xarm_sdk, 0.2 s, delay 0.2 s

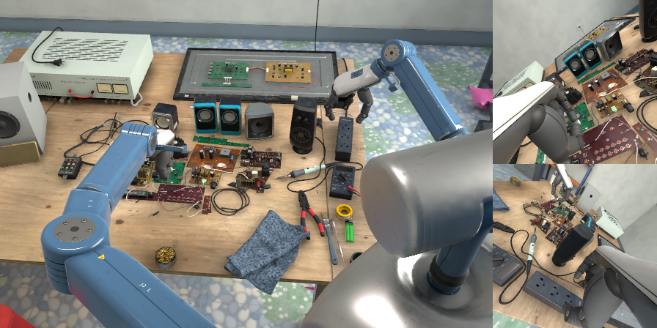R 715 -639 551, 0 0 -100, 79 62 -1, 42, tips 20 23 173, 21 111 175, 9 62 106, -14 57 94, -30 55 85. L 924 -68 519, 0 -3 -100, -75 66 -2, 0, tips 25 -51 154, 26 -77 157, 9 -64 91, -14 -60 81, -31 -59 73. Camera -48 410 1575, 55 -45 -70, -64 -77 -2
right.set_servo_cartesian([714.8, -638.7, 550.9, -179.6, 0.1, 128.1])
right.set_gripper_position(262)
right.move_thumb(19.7, 22.8, 172.7)
right.move_index(21.2, 110.7, 174.5)
right.move_middle(8.7, 61.7, 105.9)
right.move_ring(-14.1, 57.1, 93.9)
right.move_little(-29.9, 55.2, 85.0)
left.set_servo_cartesian([924.3, -67.5, 519.4, -178.9, -1.1, -131.7])
left.set_gripper_position(0)
left.move_thumb(24.5, -51.5, 154.3)
left.move_index(26.2, -77.4, 156.7)
left.move_middle(9.1, -63.5, 90.8)
left.move_ring(-14.4, -60.5, 81.1)
left.move_little(-30.8, -59.3, 73.3)

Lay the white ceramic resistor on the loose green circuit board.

right.set_servo_cartesian([714.8, -638.7, 551.4, -179.8, 0.0, 128.0])
right.set_gripper_position(265)
right.move_thumb(19.5, 22.3, 172.6)
right.move_index(21.6, 110.2, 174.0)
right.move_middle(9.5, 61.7, 105.7)
right.move_ring(-14.2, 57.6, 93.8)
right.move_little(-29.5, 55.2, 85.0)
left.set_servo_cartesian([972.8, -72.9, 497.9, -177.8, 0.2, -129.2])
left.set_gripper_position(3)
left.move_thumb(24.5, -55.3, 152.8)
left.move_index(27.3, -74.1, 154.6)
left.move_middle(9.1, -63.6, 90.7)
left.move_ring(-14.5, -60.6, 80.9)
left.move_little(-30.3, -58.7, 72.6)
